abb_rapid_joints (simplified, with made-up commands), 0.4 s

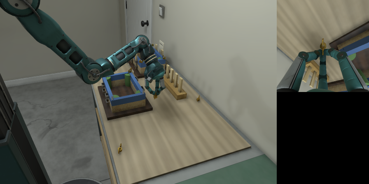R joints -18 24 84 -45 -96 -105, 543 53 150, 10 -6 -99, -41 91 -9, 0, tips 0 -7 151, 8 4 151, -4 2 150. Torso joints 836. Base. Camera 202 -697 709, 26 79 -56, 95 -32 -2
MoveAbsJ [-17.7,24.3,84.0,-44.8,-95.5,-105.4], v10, fine, tool0;
g_MoveTo 0.0;
Set_thumb [0.0,-7.0,151.0];
Set_index [7.7,4.4,151.2];
Set_middle [-3.6,2.1,150.4];
Set_torso [835.6];
Set_base [0.0,0.0,0.0];

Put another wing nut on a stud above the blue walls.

MoveAbsJ [-27.3,27.9,80.9,-46.7,-107.4,-96.4], v300, fine, tool0;
g_MoveTo 32.2;
Set_thumb [1.0,18.6,132.3];
Set_index [-22.8,-17.1,121.7];
Set_middle [22.5,-12.5,127.9];
